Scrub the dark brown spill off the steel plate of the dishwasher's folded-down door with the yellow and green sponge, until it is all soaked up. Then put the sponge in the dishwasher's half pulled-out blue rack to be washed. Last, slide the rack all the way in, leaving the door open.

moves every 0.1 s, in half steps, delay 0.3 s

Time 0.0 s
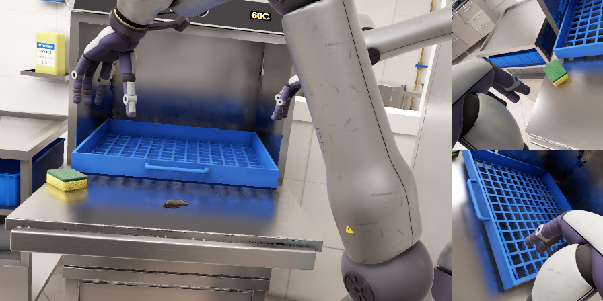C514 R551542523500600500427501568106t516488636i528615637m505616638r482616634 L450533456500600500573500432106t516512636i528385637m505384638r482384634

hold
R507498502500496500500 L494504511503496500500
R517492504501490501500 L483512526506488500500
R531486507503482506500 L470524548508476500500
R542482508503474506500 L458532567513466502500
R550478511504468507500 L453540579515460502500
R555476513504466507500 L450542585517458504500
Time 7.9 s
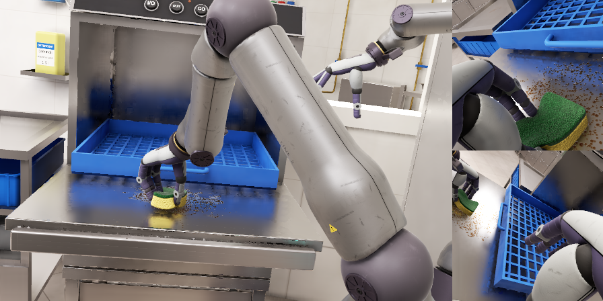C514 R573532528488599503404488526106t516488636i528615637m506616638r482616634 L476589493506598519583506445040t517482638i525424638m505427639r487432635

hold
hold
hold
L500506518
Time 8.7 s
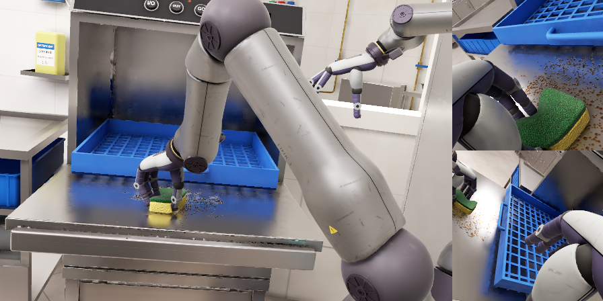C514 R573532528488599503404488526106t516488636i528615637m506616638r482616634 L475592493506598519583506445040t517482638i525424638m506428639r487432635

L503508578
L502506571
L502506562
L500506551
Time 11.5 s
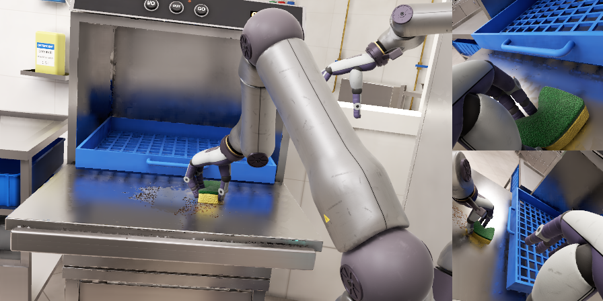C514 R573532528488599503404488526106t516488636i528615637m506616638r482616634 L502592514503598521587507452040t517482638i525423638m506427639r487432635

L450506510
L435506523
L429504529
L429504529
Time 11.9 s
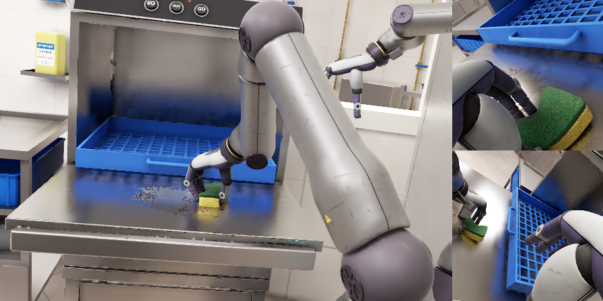C514 R573532528488599503404488526106t516488636i528615637m505616638r482616634 L500593510504598520587506452040t517482638i525423638m506428639r487432634

L426504528
L427504530
L427504530
L426504531
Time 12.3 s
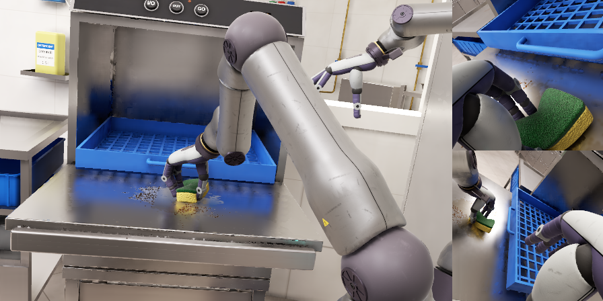C514 R573532528488599503404488526106t516488636i528615637m505616638r482616634 L485593515505598519587506451040t517483638i525424638m505428639r487432634

L427504530501500501500
L426504528507500499500
L428504524511500498500
L439504509509500498500
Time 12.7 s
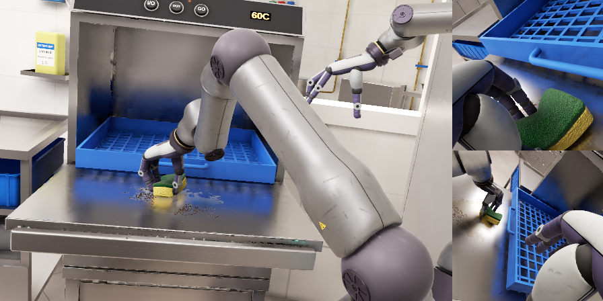C514 R573532528488599503404488526106t516488636i528615637m506616638r482616634 L470593522505598519587505451040t517482638i525424638m505428639r487432634

L452502489504500499500
L467500463499498501500
L483500442493498504500
L509500435490500504500
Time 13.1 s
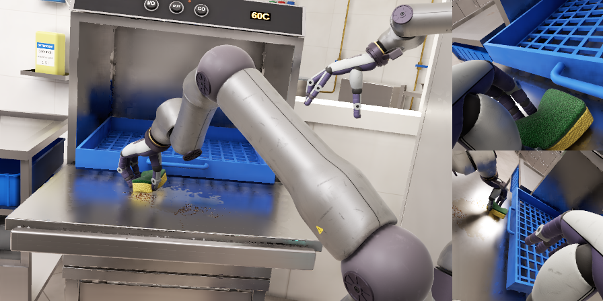C514 R573532528488599503404488526106t516488636i528615637m505616638r482616634 L457593525507597525587507451040t517482638i525424638m505428639r487432634

L530502438491500502500
L550502445
L563504457
L572504463
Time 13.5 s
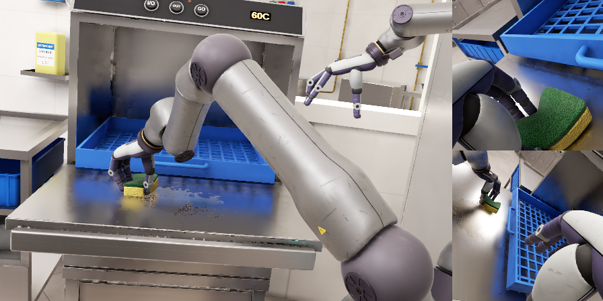C514 R573532528488599503404488526106t516488636i528615637m506616638r482616634 L455593513504598521587507451040t517482638i525423638m505428639r487432634

L573504464
L572506463
L570506461
L561504451
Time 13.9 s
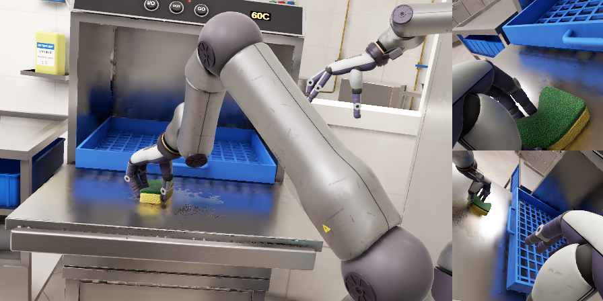C514 R573532528488599503404488526106t516488636i528615637m505616638r482616634 L468592504503598520587507452040t517482638i525423638m505427639r487432634

L546504440
L528504429
L513504424
L504504421
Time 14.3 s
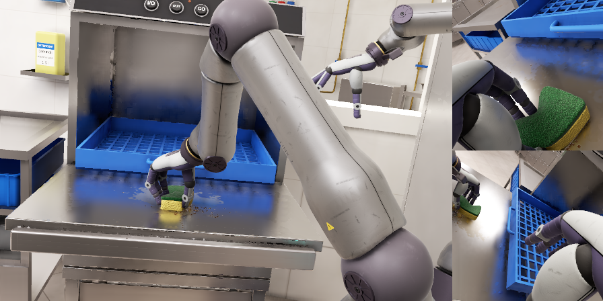C514 R573532528488599503404488526106t516488636i528615637m506616638r482616634 L481592495503598520587507452040t517482638i525423638m505427639r487432634

L503504422
L501502426
L502502436
L501504462497500500500
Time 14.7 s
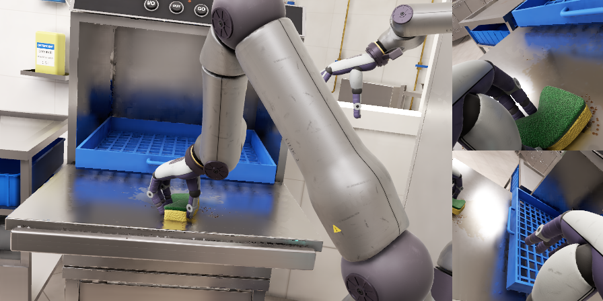C514 R573532528488599503404488526106t516488636i528615637m506616638r482616634 L484592479504598520587507452040t517482638i525423638m505427639r487432634

L501506486
hold
hold
L508504503
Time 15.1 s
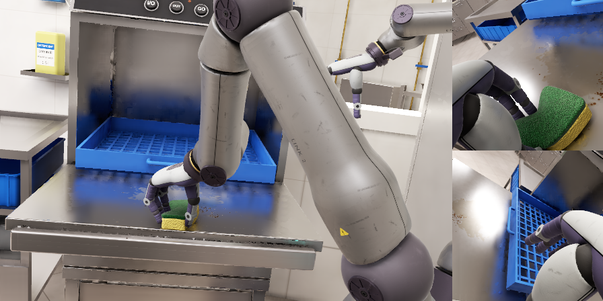C514 R573532528488599503404488526106t516488636i528615637m505616638r482616634 L484591469504598520587507451040t517482638i525423638m506427639r487432634

L518504511
L535506525
L553506538
L561506545
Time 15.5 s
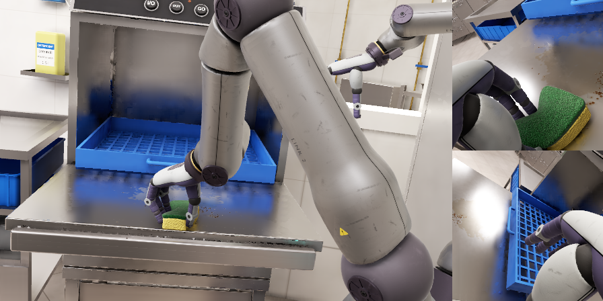C514 R573532528488599503404488526106t516488636i528615637m505616638r482616634 L485591470504598520587507452040t517482638i525423638m506427639r487432634

L564508548
L565508549
L567506548
L565506546
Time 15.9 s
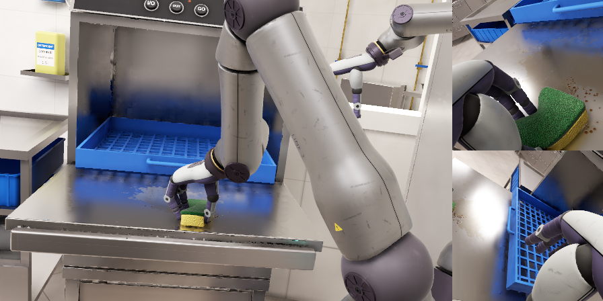C514 R573532528488599503404488526106t516488636i528615637m506616638r482616634 L495591477504598520587507452040t517482638i525423638m505427639r487432634

L561508547
L544506541
L524506533
L490506522
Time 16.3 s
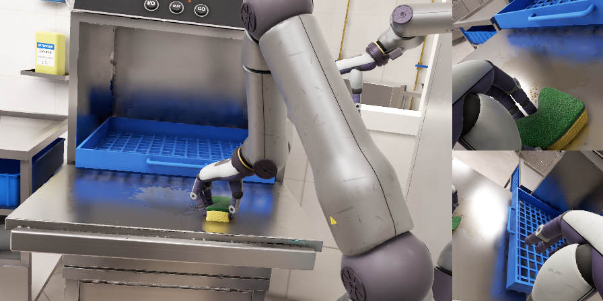C514 R573532528488599503404488526106t516488636i528615637m505616638r482616634 L509592488503598520587507452040t517482638i525423638m505427639r487432634

L460506515
L437504508
L425504503
L419502500
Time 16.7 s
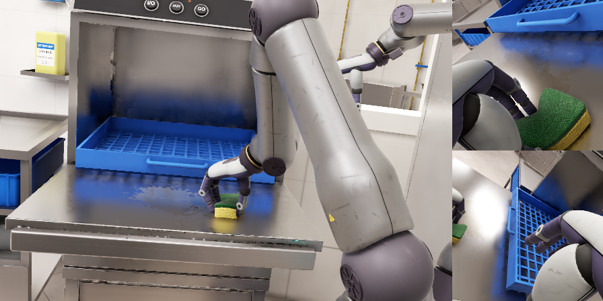C514 R573532528488599503404488526106t516488636i528615637m506616638r482616634 L510592494504598519587506451040t517482638i525424638m505428638r487432634

L421502501
L421502501
L421504501
L419504500
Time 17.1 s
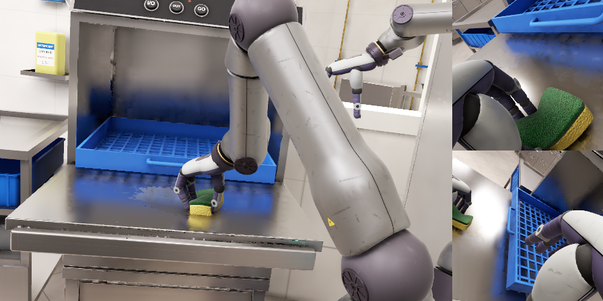C514 R573532528488599503404488526106t516488636i528615637m505616638r482616634 L495592494504598519587506451040t517482638i525424638m506428638r487432634

L421502501
L419502500
L421502501
L420502504
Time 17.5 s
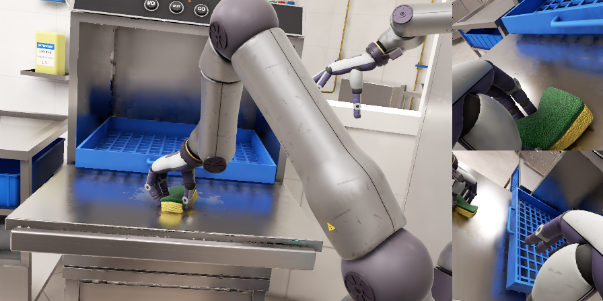C514 R573532528488599503404488526106t516488636i528615637m505616638r482616634 L478592494504598519587506451040t517482638i525424638m505428638r487432634

L423502507
L423504513
L422504518
L424504523
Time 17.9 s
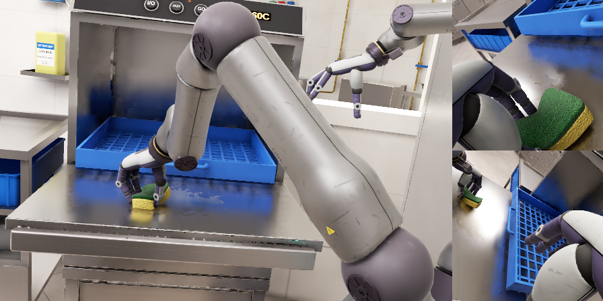C514 R573532528488599503404488526106t516488636i528615637m505616638r482616634 L462592495504598519587506451040t517482638i525424638m505428638r487432634

L426502523
L436502522503500500500
L449502518
L470502511503498500500
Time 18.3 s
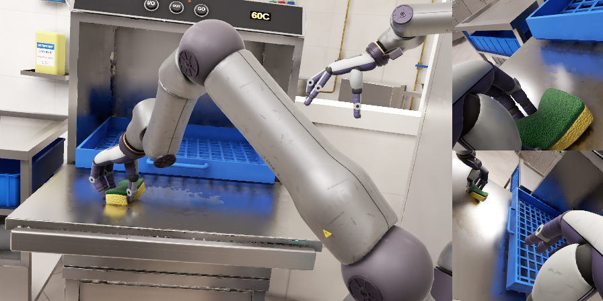C514 R573532528488599503404488526106t516488636i528615637m506616638r482616634 L444593499505598519587506451040t517482638i525424638m505428638r487432634

hold
L497502503
hold
L501504504
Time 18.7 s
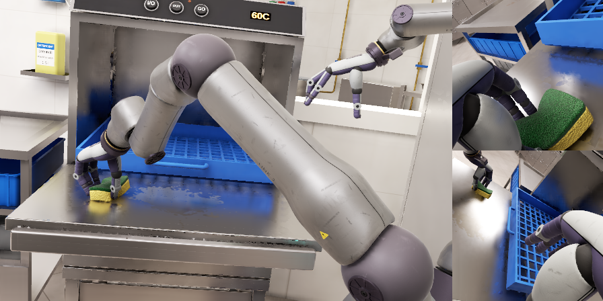C514 R573532528488599503404488526106t516488636i528615637m506616638r482616634 L437593501505598521587506452040t517482638i525424638m506428638r487432634

L512504519
L523504535501500499500
L537504550
L545506559504502499500
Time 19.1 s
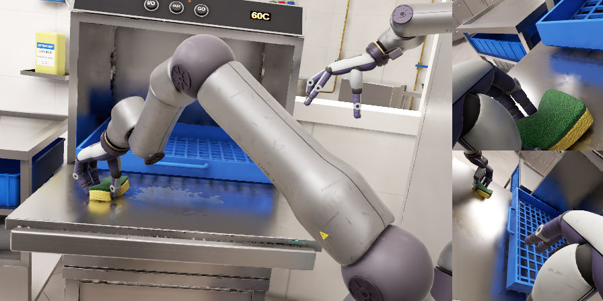C514 R573532528488599503404488526106t516488636i528615637m505616638r482616634 L437593502505598522587506452040t516482638i525424638m506428638r487432634

L551508567504502499500
L551506567504500499500
L552506564503500497500
L549506555503502497500
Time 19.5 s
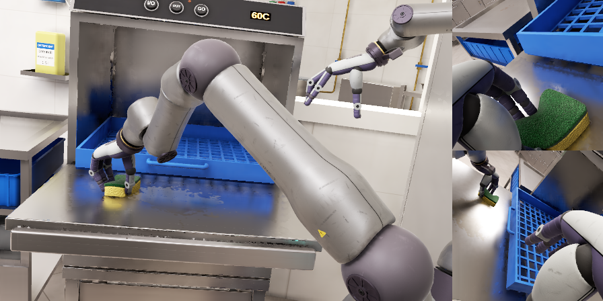C514 R573532528488599503404488526106t516488636i528615637m506616638r482616634 L445593513505597524587507452040t516482638i525424638m506428638r487432634

L543506536
L533506513499500501500
L518506481493500501500
L507504454489500502500
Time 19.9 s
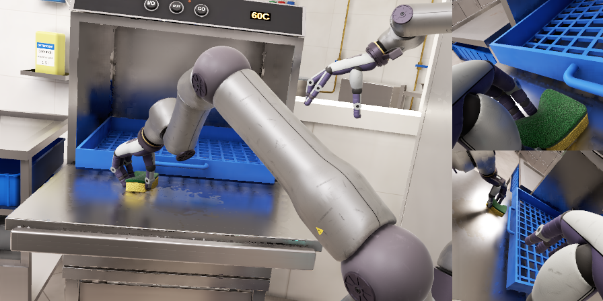C514 R573532528488599503404488526106t516488636i528615637m506616638r482616634 L455593525506596526587507451040t516482638i525424638m505428639r487432634

L500502433
L496502423493500501500
L493502417
L493502420
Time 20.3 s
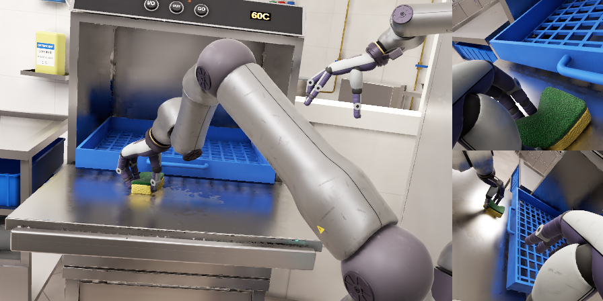C514 R573532528488599503404488526106t516488636i528615637m506616638r482616634 L458593519504598522587507451040t517482638i525423638m506427639r487432634

L491502417
L492504419
L493502417
L495502419
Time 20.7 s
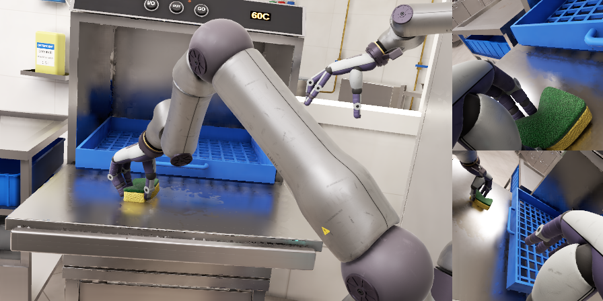C514 R573532528488599503404488526106t516488636i528615637m506616638r482616634 L456592501504598520587507451040t517482638i525423638m505427639r487432634

L493502417
L492502419
L492502419
L493502423
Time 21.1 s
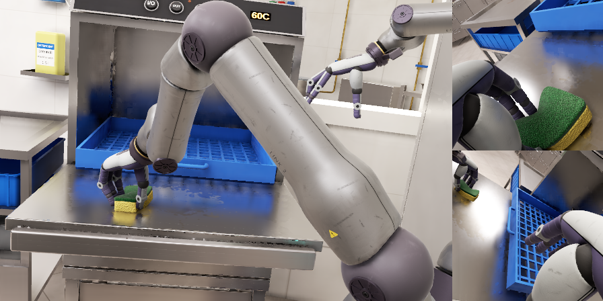C514 R573532528488599503404488526106t516488636i528615637m506616638r482616634 L455592486504598520587507451040t517482638i525423638m505427639r487432634

L494502430
L496504445
L498504467
hold
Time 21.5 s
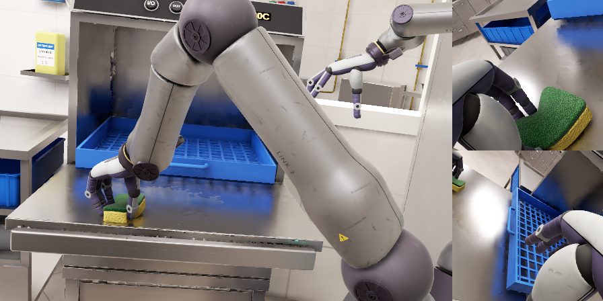C514 R573532528488599503404488526106t516488636i528615637m505616638r482616634 L453591469504598520587506451040t517482638i525423638m505427639r487432634

hold
hold
L501486501499500501500
L503464506500500503500
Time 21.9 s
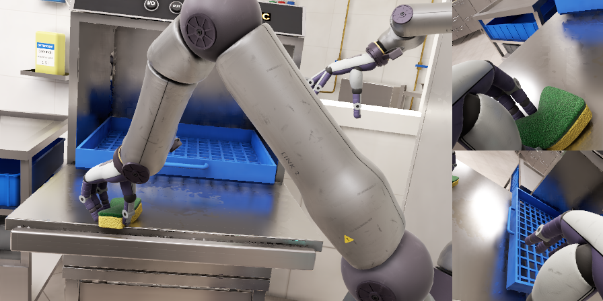C514 R573532528488599503404488526106t516488636i528615637m506616638r482616634 L453591464504598520587506451040t517482638i525423638m506427639r487432634

L505434512
L508414517501500504500
L513404529503502506500
L516410539503502506500
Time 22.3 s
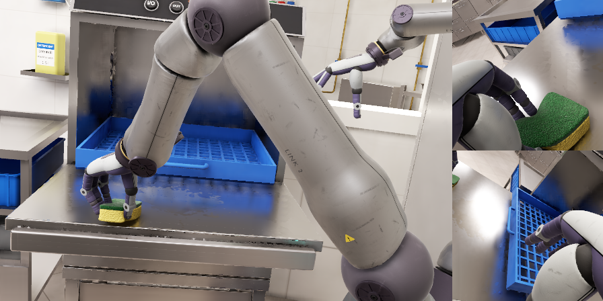C514 R573532528488599503404488526106t516488636i528615637m505616638r482616634 L453586464503598520587507451040t517482638i525423638m505427639r487432634

L526432560501502504500
L534456577501502504500
L537478593501502504500
L537492596503502506500
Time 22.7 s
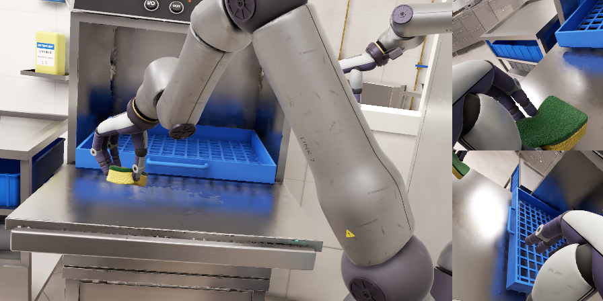C514 R573532528488599503404488526106t516488636i528615637m506616638r482616634 L456566472500598521586511450040t517482638i525424638m506427639r487432634

L540500599503502506500
L539500594503502506500
L537500596501502504500
L538500597501502504500
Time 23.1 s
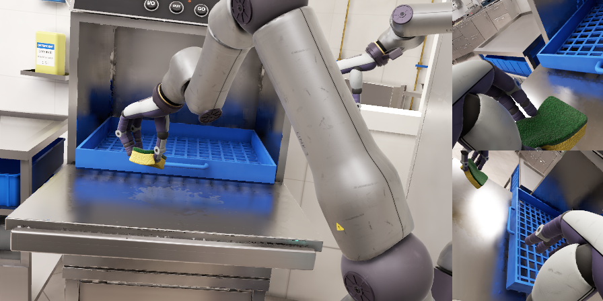C514 R573532528488599503404488526106t516488636i528615637m506616638r482616634 L465563494496597522585515449040t517482638i525424638m505427639r487432634

L538500597503502506500
L538500597
L538498597504502504500
L540498596503502506500
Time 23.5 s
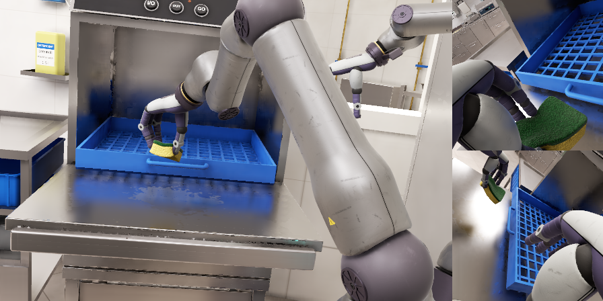C514 R573532528488599503404488526106t516488636i528615637m505616638r482616634 L472563512494597523583517448040t517482638i525424638m505427639r487432634

L539500594503502506500
L538500597503502506500
L538500597503502506500
L540500599503502506500
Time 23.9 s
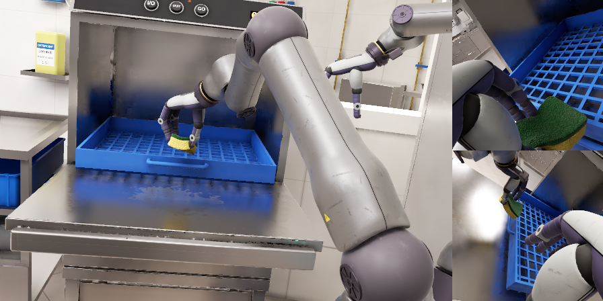C514 R573532528488599503404488526106t516488636i528615637m505616638r482616634 L480563533491597524582521447040t517482638i525424638m505427639r487432634

L537504596504502504500
L539514594504502504500
L531540580504502507500
L525564564504502507500
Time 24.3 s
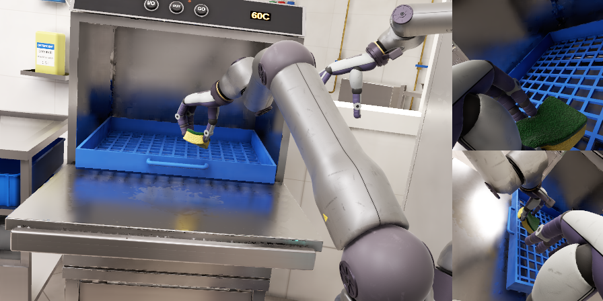C514 R573532528488599503404488526106t516488636i528615637m505616638r482616634 L488563554488596525581524446040t517482638i525424638m505427639r487432634

L515580543504500507500
L510582526
L501570513503502503500
L501546507503502503500
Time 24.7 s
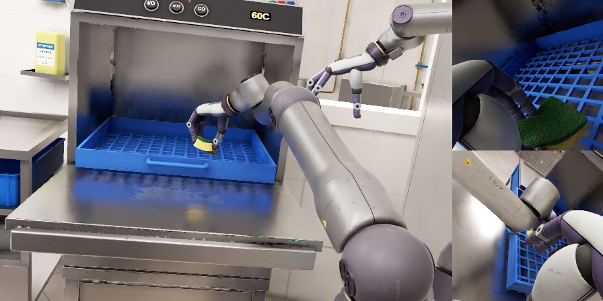C514 R573532528488599503404488526106t516488636i528615637m506616638r482616634 L495573570485595527579528445040t517482638i525424638m506427639r487432634

L501524504
L501510501
hold
hold
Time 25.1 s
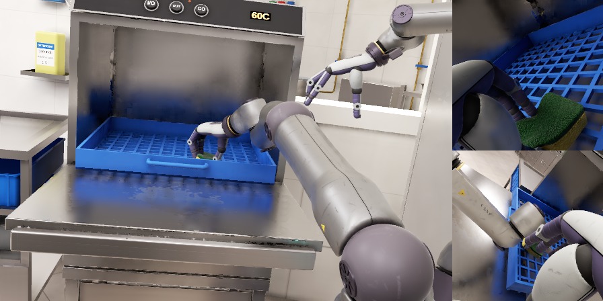C514 R573532528488599503404488526106t516488636i528615637m506616638r482616634 L495586573482594529578531445040t517482638i525424638m506427639r487432635

Li500503500m500503499
Lt500499500i500495501m500494500r499492501
Lt499512500i502481501m500483501r498478502
Lt500521499i503473499m500470499r497465500
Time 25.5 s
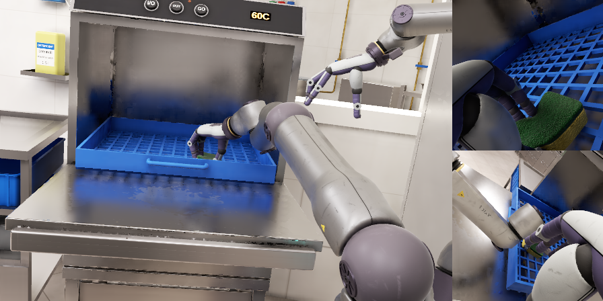C514 R573532528488599503404488526106t516488636i528615637m506616638r482616634 L495587573482594529578531445040t517482638i525424638m505427639r487432635

Lt500519499i502476498m500475498
Lm500481497r498483498
Li500495500m500493499r499493498
Li500500501m500498500
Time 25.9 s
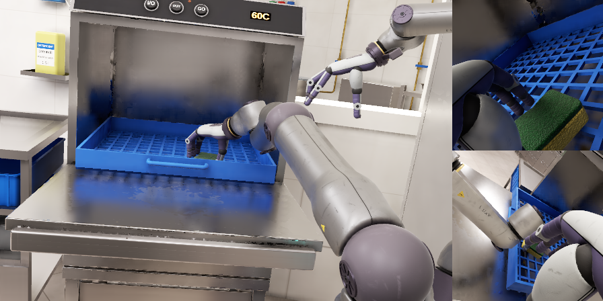C514 R573532528488599503404488526106t516488636i528615637m505616638r482616634 L495587573482594529578531445079t516497637i527401639m505403639r484404636

Li500501500
Li500501500m500501500
hold
hold
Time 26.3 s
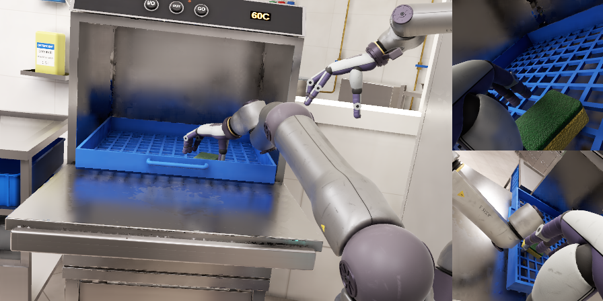C514 R573532528488599503404488526106t516488636i528615637m506616638r482616634 L495587573482594529578531445096t517505637i528392638m505392638r483393634

L500498500
L500482500500502500500
L500460500499504501500
L499432493496506501500t500499500
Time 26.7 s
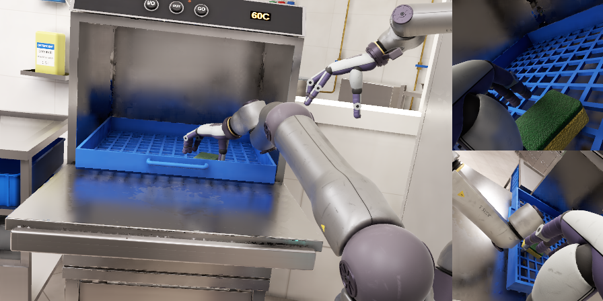C514 R573532528488599503404488526106t516488636i528615637m505616638r482616634 L495587573482594529578531445095t517505637i528393638m506393638r483392634

L497418481494508500500
L490430458494508500500
L485458438494508500500
L480474421494508500500
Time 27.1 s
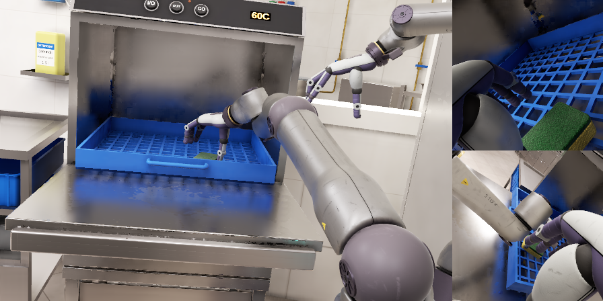C514 R573532528488599503404488526106t516488636i528615637m506616638r482616634 L495576572483595527575530442095t517505637i528393638m506393638r483392634

L481490410494508500500
L479498401494508500500
L478502397493508498500
L478502397493508498500
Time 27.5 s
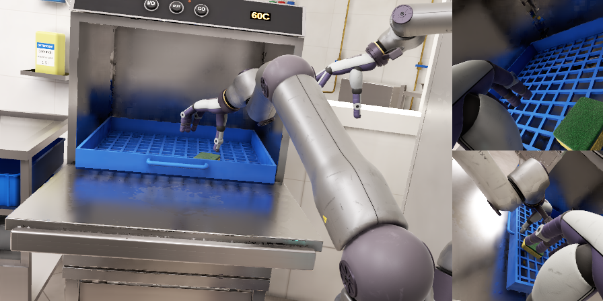C514 R573532528488599503404488526106t516488636i528615637m506616638r482616634 L492567558484596525572528436095t517504637i528393638m505393638r483392634

L478504397493508498500
L480518405493508498500
L481542418492510500500
L483568445492510500500
